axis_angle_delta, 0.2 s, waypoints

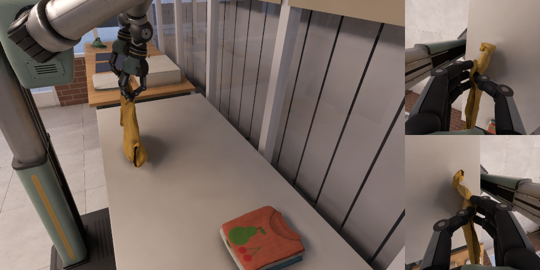R 293 -136 355, -29 1 -96, -96 1 29, 2, tips 0 -5 143, 23 4 144, 0 14 148, -23 6 145. L 293 135 356, -30 -1 -96, 96 1 -30, 1, tips 0 7 142, 23 -7 144, 0 -12 146, -23 -6 144. Base. Camera 180 -1040 754, 34 76 -55, 91 -41 1

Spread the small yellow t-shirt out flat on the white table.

right position: 2.1 -0.1 -2.2; rotation: -0.07 -1.00 0.02 2.4; gripper: 0.0; thumb: 0.0 0.7 -0.3; index: 0.0 0.0 -0.1; middle: 0.0 -1.1 -0.4; ring: 0.0 -0.2 -0.1
left position: 2.1 0.0 -2.1; rotation: -0.08 -1.00 0.00 2.4; gripper: 0.0; thumb: 0.0 -0.5 -0.2; index: 0.0 0.1 0.0; middle: 0.0 0.7 -0.2; ring: 0.0 0.1 -0.1
base: 0.0 0.0 0.0
